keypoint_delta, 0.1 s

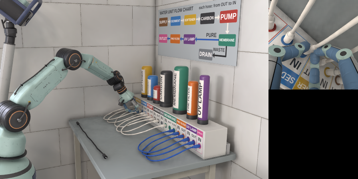R 9 468 1637, 52 85 11, -51 20 84, 6, tips 0 -15 145, 4 7 143, -6 7 145. Base. Camera 523, 0 20 98, 100 0 0

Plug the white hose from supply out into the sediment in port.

R506500502507497489493503511t500524486i478482480m526481477
